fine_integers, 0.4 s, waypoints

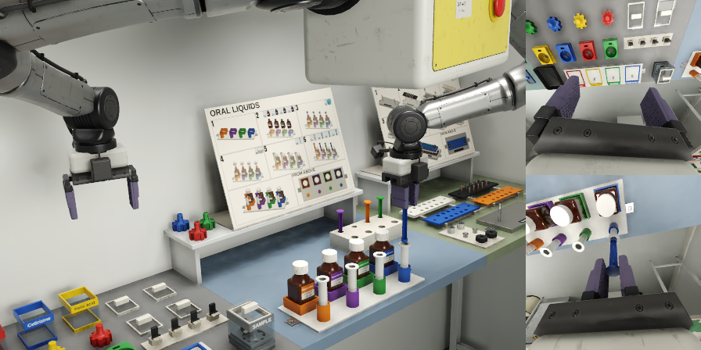R 181 -344 1049, 0 0 -100, -22 -98 0, 19. L 472 231 1159, 0 0 -100, -47 -88 0, 94. Base. Camera -389 795 1486, 63 -73 -28, -77 -64 -5
18060,-34388,104931,-31170,3505,4,1934,47224,23064,115859,-30459,7626,-70,9400,0,0,0

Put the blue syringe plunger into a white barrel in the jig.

18081,-34386,104111,-31224,3390,-65,0,47233,23073,115837,-30459,7626,-68,9400,11,32,1
